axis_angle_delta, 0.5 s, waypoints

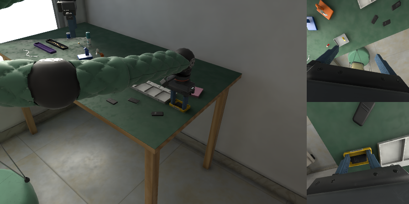R 1019 -100 776, 0 0 -100, -56 83 0, 49. L 619 170 1032, 0 0 -100, 0 -100 0, 110. Camera 719 -876 1358, 19 80 -57, 97 -22 2

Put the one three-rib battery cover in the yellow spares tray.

right position: 0.1 0.0 1.7; rotation: 0.99 -0.16 -0.02 0.1; gripper: 5.1
left position: 0.0 0.0 0.0; rotation: 0.69 -0.72 -0.01 0.1
